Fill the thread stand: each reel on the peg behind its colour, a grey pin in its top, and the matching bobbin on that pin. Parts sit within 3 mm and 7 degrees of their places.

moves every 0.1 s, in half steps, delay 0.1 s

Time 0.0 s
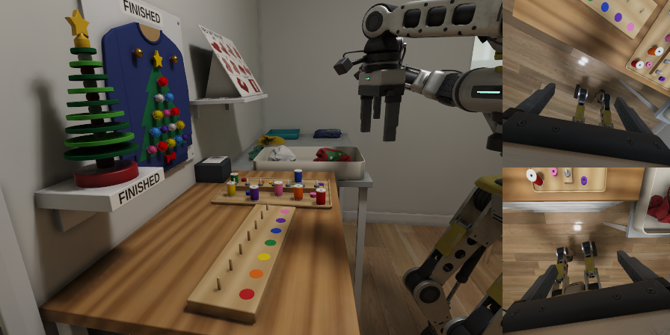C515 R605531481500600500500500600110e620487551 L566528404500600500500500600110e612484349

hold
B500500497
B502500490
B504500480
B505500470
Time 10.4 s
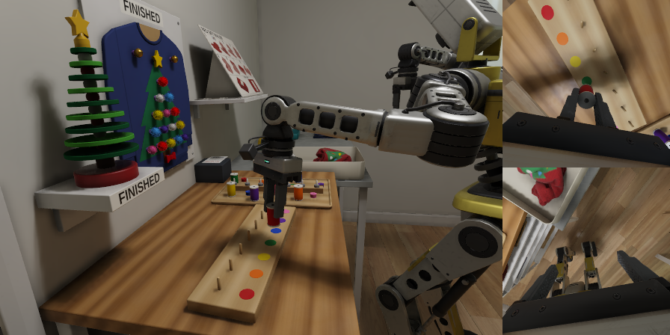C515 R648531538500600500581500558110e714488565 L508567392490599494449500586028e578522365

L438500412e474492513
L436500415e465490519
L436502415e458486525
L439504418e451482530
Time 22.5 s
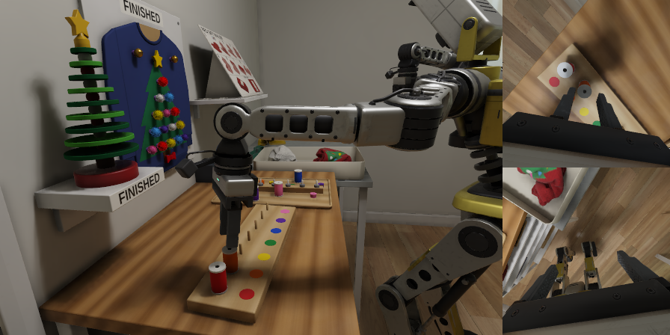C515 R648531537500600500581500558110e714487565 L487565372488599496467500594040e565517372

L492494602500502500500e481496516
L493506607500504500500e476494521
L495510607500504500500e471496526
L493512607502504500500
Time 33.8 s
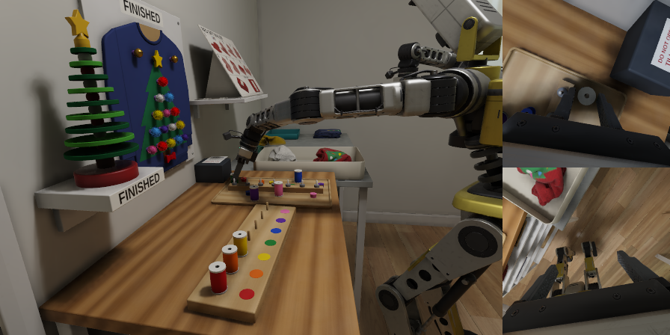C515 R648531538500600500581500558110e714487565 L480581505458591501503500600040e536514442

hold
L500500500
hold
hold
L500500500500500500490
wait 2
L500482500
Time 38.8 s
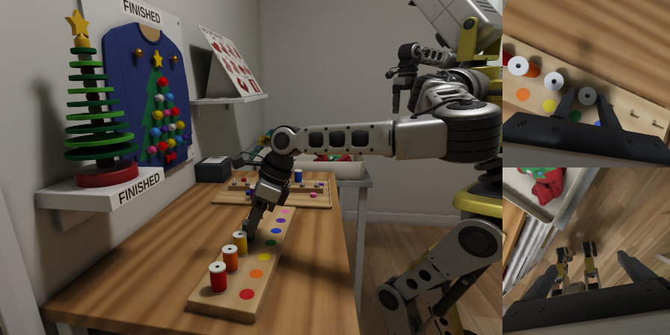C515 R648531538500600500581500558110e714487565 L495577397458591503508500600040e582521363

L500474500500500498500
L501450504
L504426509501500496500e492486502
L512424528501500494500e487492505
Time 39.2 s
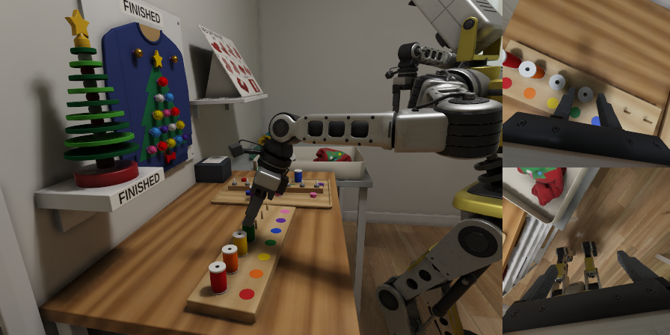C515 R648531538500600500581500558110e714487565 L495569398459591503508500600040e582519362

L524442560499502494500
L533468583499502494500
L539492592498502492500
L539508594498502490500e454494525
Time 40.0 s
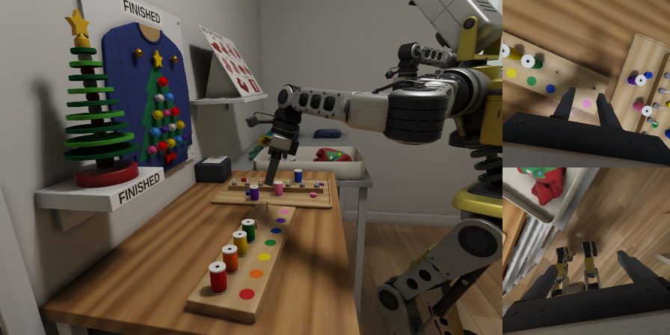C515 R648531537500600500581500558110e714487565 L510561434470595502511501599040e567514370

L539512594498504490500e440492557
L539514596498504490500
L539514596500504490500
L539514594500504490500
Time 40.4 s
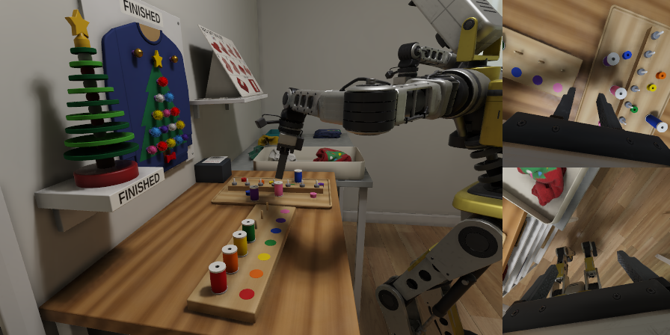C515 R648531538500600500581500558110e714487565 L519564455477597502514501599040e553512383

L539512594500504492500
L541512596500504492500
L541514596500504492500
L539514596499504494500e470490594
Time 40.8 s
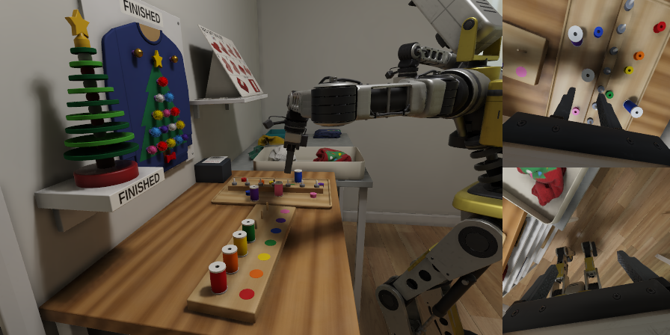C515 R648531538500600500581500558110e714487565 L528567476484599502517501599040e542510401

L539514596499502496500e475490599
L539514592501502496500e484494593
L535516585
L528518568
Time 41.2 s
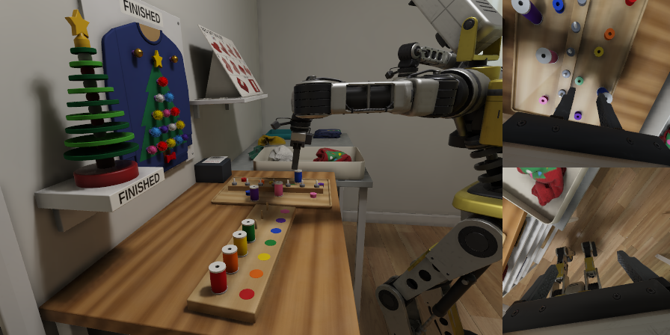C515 R648531538500600500581500558110e714487565 L536570497488599502519500598040e536509422

L519522543
L511516522
L504508507
hold
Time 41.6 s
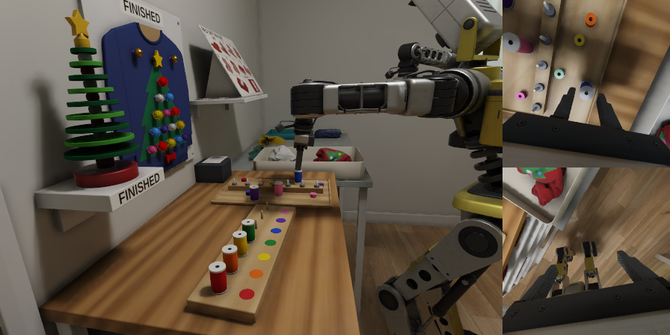C515 R648531538500600500581500558110e714487565 L540574506488599502519500598040e535510434

hold
hold
L500512500
L500528500
L500534500
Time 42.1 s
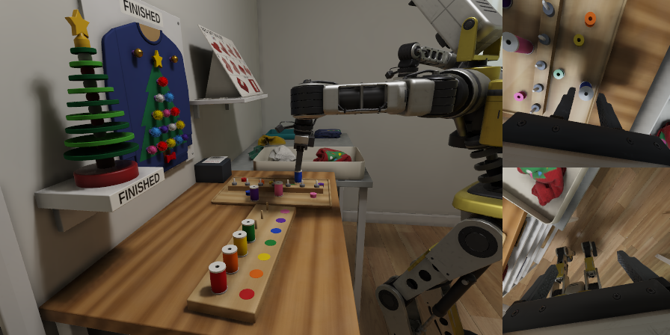C515 R648531538500600500581500558110e714487565 L540575506488599502519500598040e535510434

L500530502
L500518500
L500506500
hold
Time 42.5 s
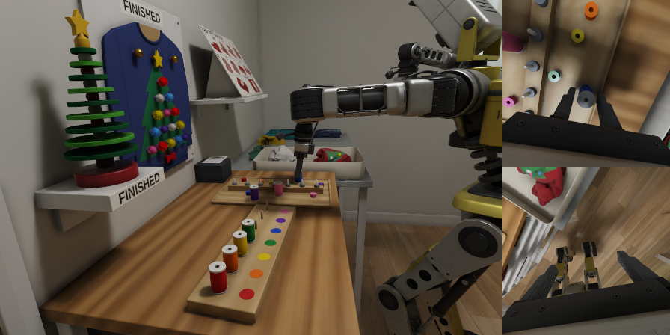C515 R648531538500600500581500558110e714487565 L540581506488599502519500598040e536513435

L500500500500500500481
hold
hold
hold
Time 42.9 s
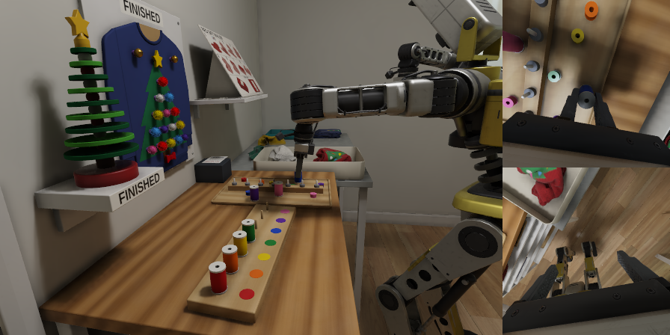C515 R648531538500600500581500558110e714487565 L539581506488599502519500598027e536513435

L500500500500500500491
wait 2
L500482500
L497460496
L490442480
L482434459
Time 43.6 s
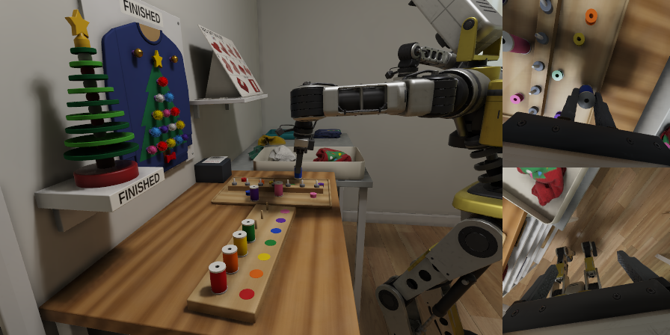C515 R648531538500600500581500558110e714487565 L539575505488599503519500598027e535511434

L472452432
L462476412
L456492403
L456498401
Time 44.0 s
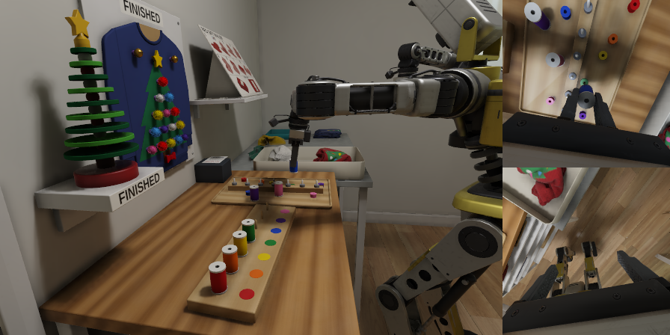C515 R648531538500600500581500558110e714487565 L532567489488599503519500598027e537509418

L458500400
L458502402
L458502402
L456500403
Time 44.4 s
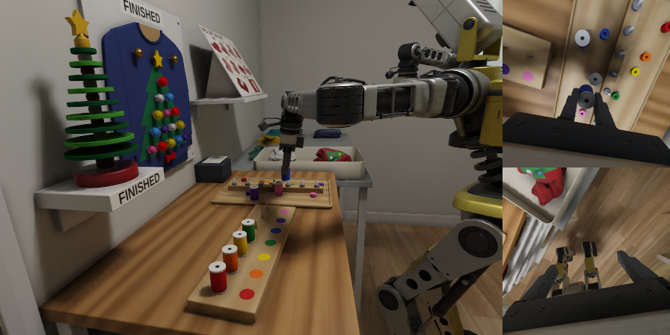C515 R648531538500600500581500558110e714487565 L523567467488599503519500598027e544510397

L456500403
L458500400e548508442
L458500400e547512450
L456500403e542512457
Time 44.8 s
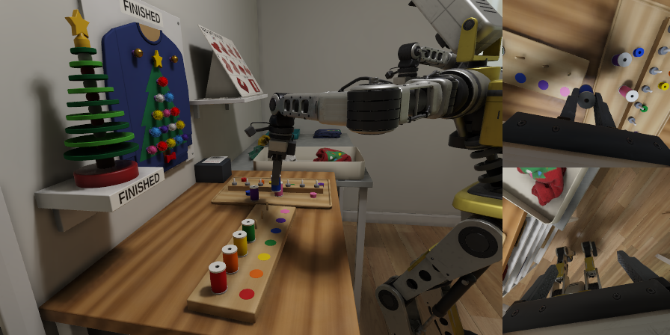C515 R648531538500600500581500558110e714488565 L514567444488599503519500598027e554512382

L456500403e536508466
L458502402e533504471
L459504406e530504476
L463506416e521504484
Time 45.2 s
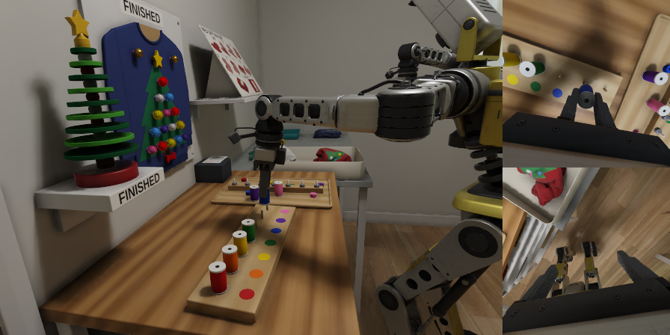C515 R648531538500600500581500558110e714488565 L504567422488599503519500598027e563514373

L474512440
L485516464
L493510485
L497504496
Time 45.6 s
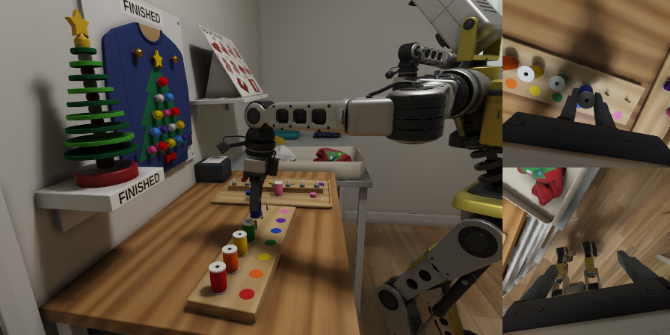C515 R648531538500600500581500558110e714487565 L499570411488599502519500598027e567514370

hold
hold
L500504502
L500510502
L500520500
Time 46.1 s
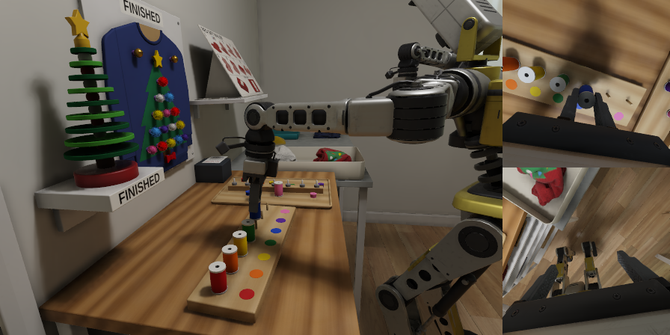C515 R648531538500600500581500558110e714487565 L499570411488599502519500598027e567514370

L500528500
L500528500
L502526500
hold
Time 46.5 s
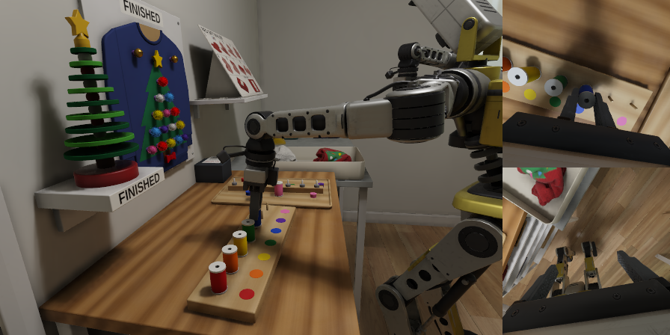C515 R648531538500600500581500558110e714487565 L499575411488599502519500598027e566514371

L500504500
hold
hold
L500502500500500500513
hold
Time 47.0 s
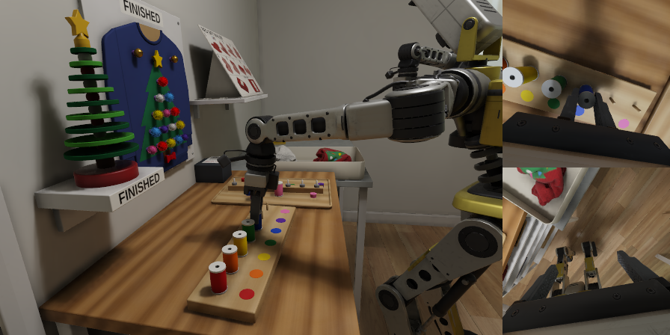C515 R648531538500600500581500558110e714487565 L499577411488599502519500598027e566514371

hold
hold
L498490500
L498474500
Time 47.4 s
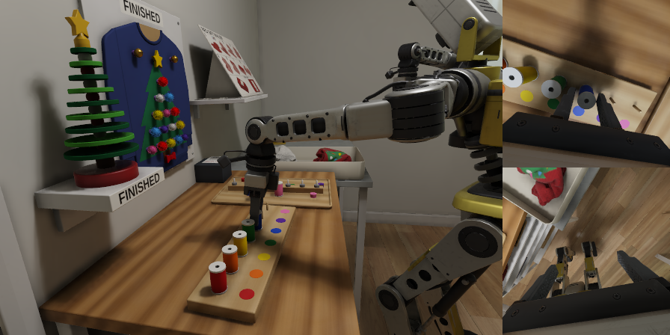C515 R648531538500600500581500558110e714487565 L499578411488599502519500598040e566514371

L501452504e500502500
L502428508e496504503
L500428529e486502511
L498448564500502500500
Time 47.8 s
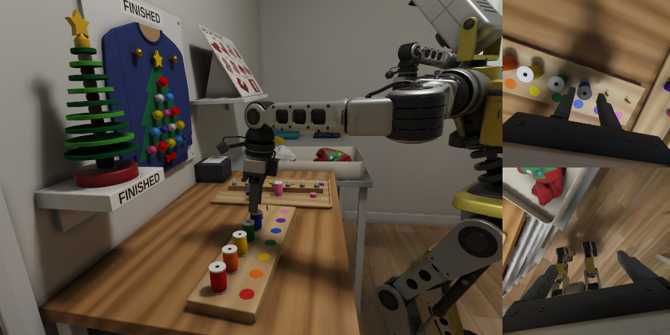C515 R648531538500600500581500558110e714487565 L499567412488599502519500598040e566514371

L499478588500504500500
L499504598500506498500
L499520598500506498500
L499526598500508500500
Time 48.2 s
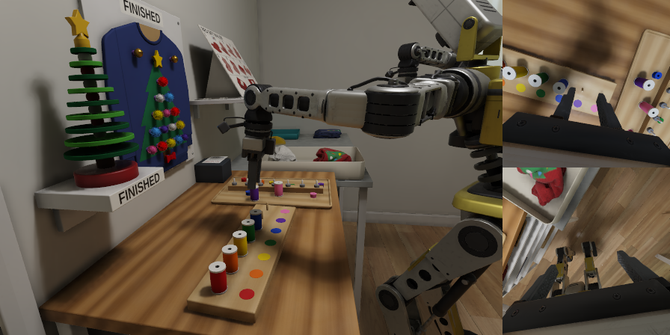C515 R648531538500600500581500558110e714487565 L499561429488599503522500598040e558512378

L501526598500508502500
L501526598500506500500
L499526596500506500500
L499528588
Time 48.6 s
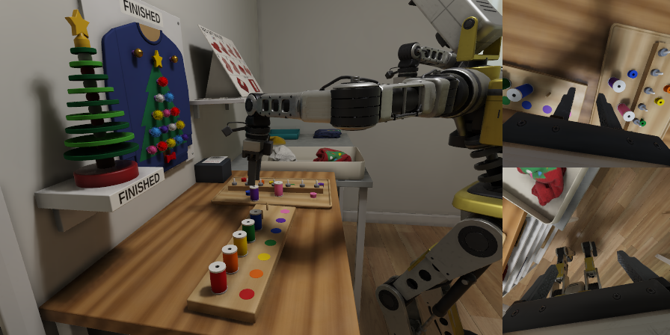C515 R648531537500600500581500558110e714487565 L499567451488599503527500596040e547511391

L499528569502504500500
L500526543
L500518520
L499508506500500502500
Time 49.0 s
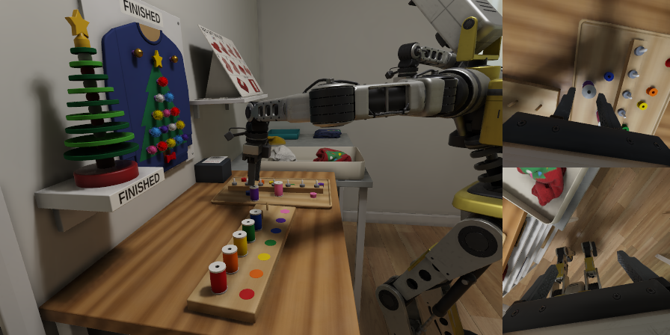C515 R648531538500600500581500558110e714487565 L498573466489599503530500596040e541511402

hold
hold
L500500500
L500508500
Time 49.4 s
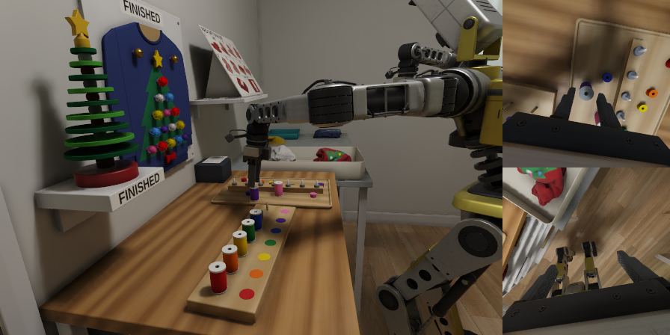C515 R648531538500600500581500558110e714487565 L498574467488599503529500596040e541511403

L502520502
L500530502
L500534500
L500526500
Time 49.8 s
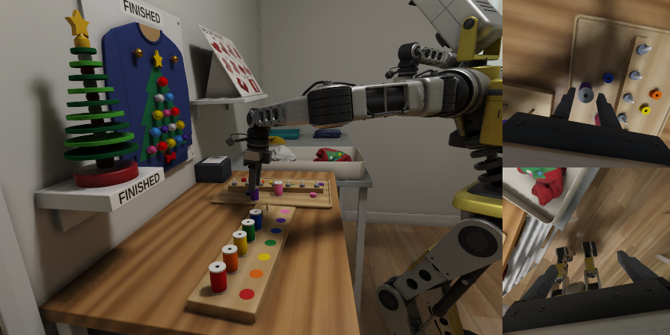C515 R648531538500600500581500558110e714487565 L499578467488599503530500596040e541512404

L500512500
L500502500
hold
L500500500500500500481
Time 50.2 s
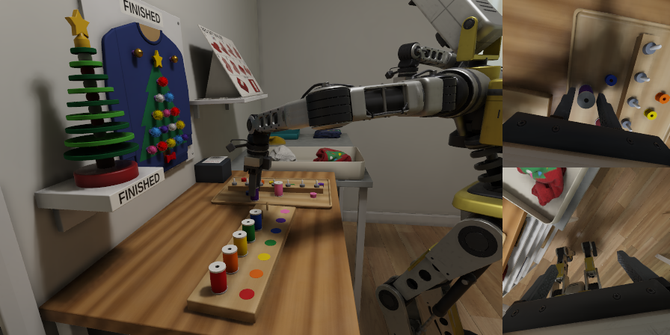C515 R648531538500600500581500558110e714487565 L498581467488599504530500596040e541512404

hold
hold
hold
hold
L500500500500500500493
L500500500500500500504
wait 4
L500482498
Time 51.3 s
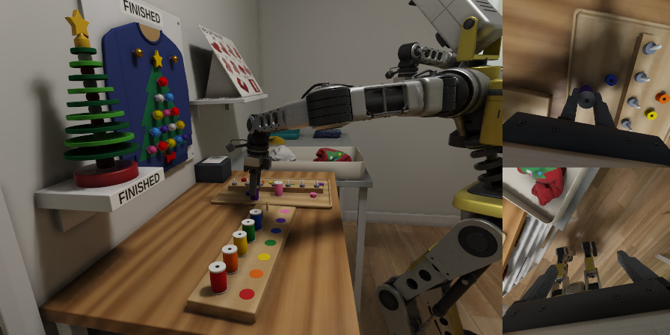C515 R648531538500600500581500558110e714487565 L498581467488599504530500596026e541512404

L500464492
L504456467
L508456435
L510462415
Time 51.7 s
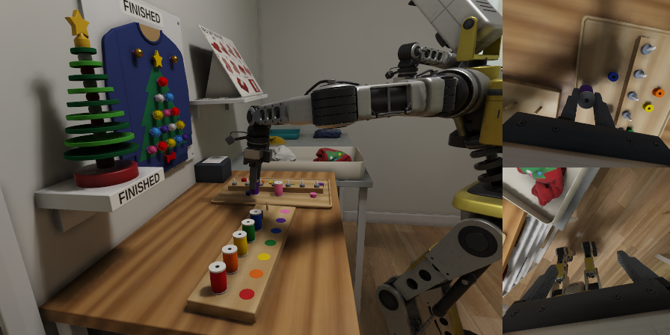C515 R648531538500600500581500558110e714487565 L499574462488599504530500596026e542511400

L510470404
L511478400e549506429
Re500504500 L511482400e552512435
L510488404e554512442
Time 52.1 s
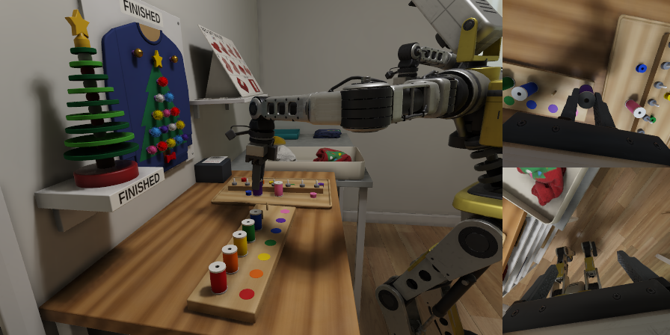C515 R648531538500600500581500558110e714488565 L502568440488599504530500596026e552511384

L508500415
L507514442
L504522471
L500516492
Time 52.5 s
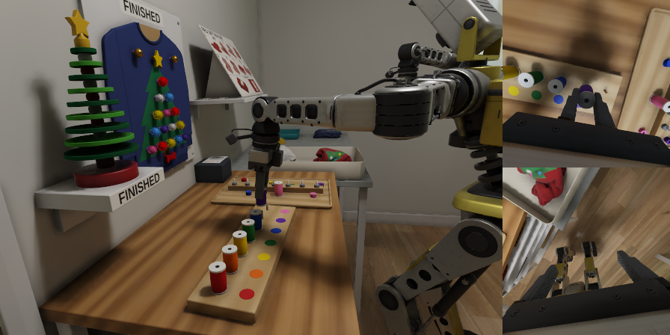C515 R648531537500600500581500558110e714488566 L503568425488599504530500596026e562513374

L500506498
hold
hold
L498504500
L498510500
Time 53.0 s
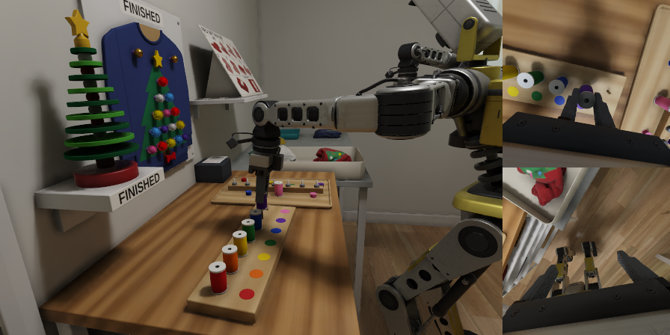C515 R648531538500600500581500558110e714488565 L503570424488599504530500596026e563513373

L500520500
L500528500
L500528500
L500526500
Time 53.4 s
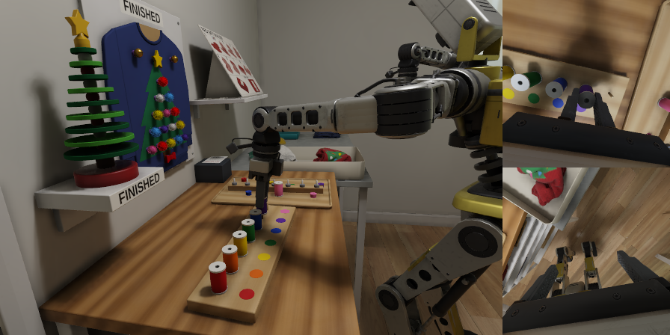C515 R648531538500600500581500558110e714488565 L503574424488599504530500596026e563513374

L500514500
L500504500
hold
hold
L500500500500500500514
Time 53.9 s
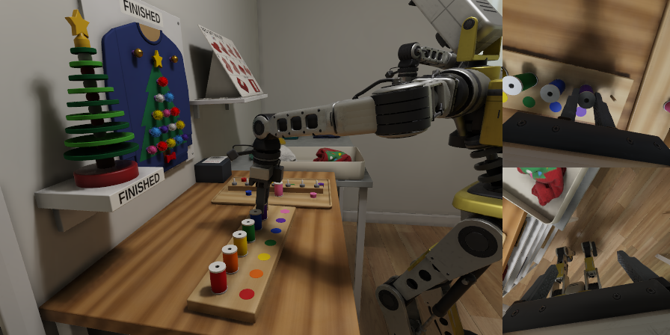C515 R648531538500600500581500558110e714487565 L503577424488599504530500596026e562512374

hold
hold
hold
L500492500
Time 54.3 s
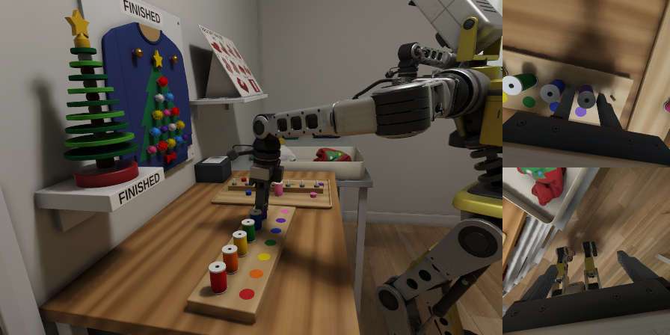C515 R648531538500600500581500558110e714488565 L503577424488599504530500596040e562512374

L500476500
L500454502
L501434506e498506502
L509432525e493506505
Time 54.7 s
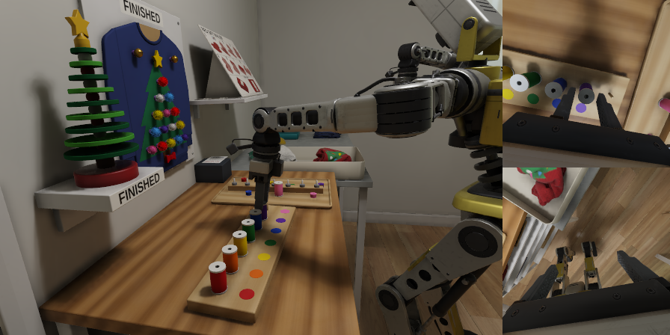C515 R648531538500600500581500558110e714488565 L503572424488599504529500596040e563512373

L517446554e476498521
L523472577e466498533
L528500588
L528518590
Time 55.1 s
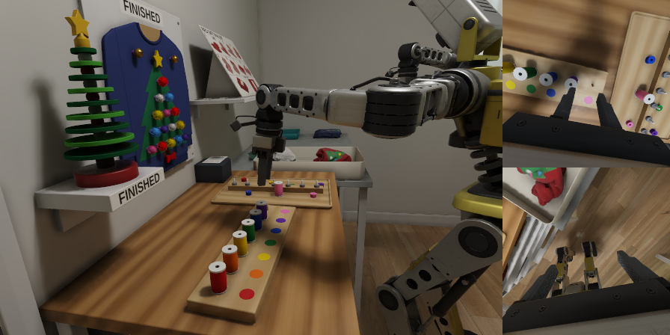C515 R648531538500600500581500558110e714488565 L507560435488599504530500596040e558513377

L528526590
L528526590
L528526588
L527528584
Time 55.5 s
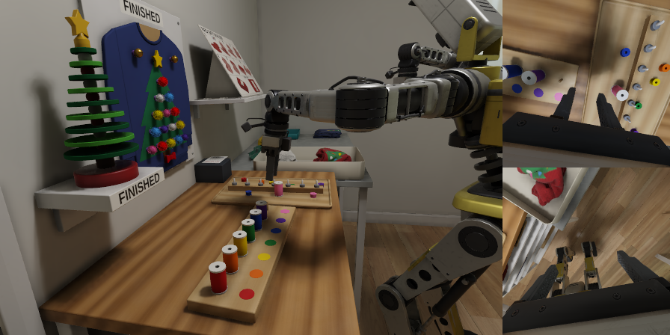C515 R648531538500600500581500558110e714487565 L513565455488599503529500596040e549511388

L526528579
L518528562
L512526538
L505518517
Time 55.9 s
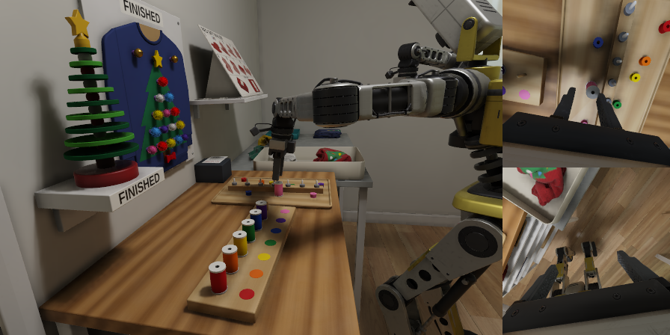C515 R648531538500600500581500558110e714487565 L518571472488599503529500596040e542511401

hold
L500500500
hold
hold
L500514500
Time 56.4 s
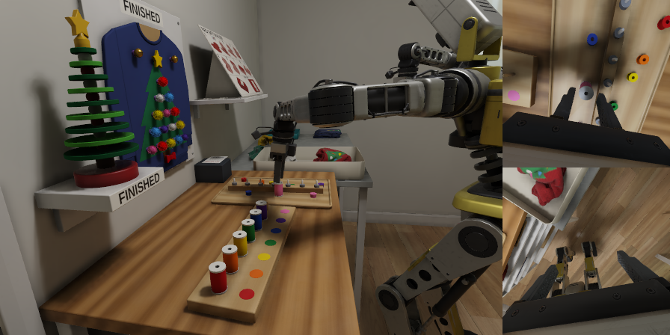C515 R648531538500600500581500558110e714488565 L519574475488599504529500596040e541511403

L500528502
L500534502
L500532500
L500520498
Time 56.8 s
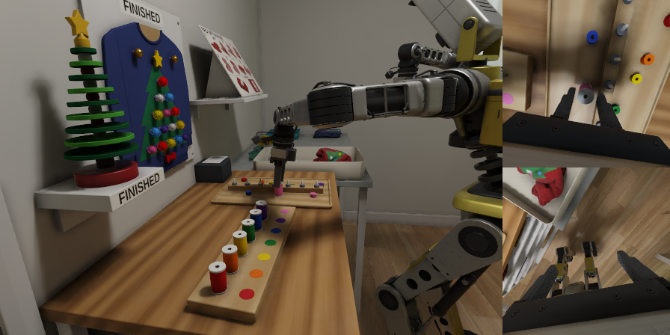C515 R648531538500600500581500558110e714488565 L519579475488599504529500596040e541512403

hold
hold
L500498502500500500481
hold
